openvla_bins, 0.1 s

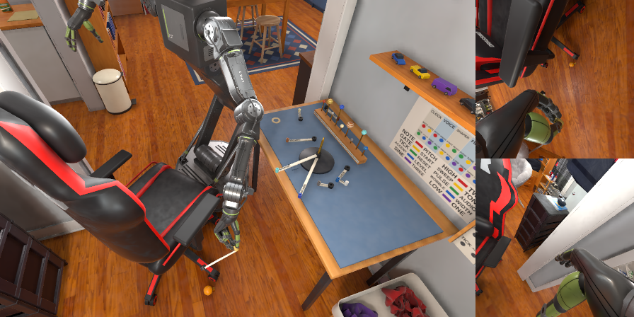R -659 -501 1128, 1 67 74, -74 50 -45, 96, tips 15 -12 123, 21 106 124, 4 106 125, -13 107 122, -28 104 102. L -9 322 957, 35 94 -1, 70 -27 -66, 3, tips 16 -41 123, 23 -59 125, 6 -59 125, -10 -43 56, -22 -42 51. Base. Camera 1604, -1 -67 -74

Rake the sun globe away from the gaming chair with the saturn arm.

128 128 128 128 128 128 255 128 128 128 128 128 128 128 128 128 128 128 128 128 128 128 123 129 134 126 139 135 0 128 128 128 128 128 128 128 128 128 128 128 128 128 128 128 128 128 128
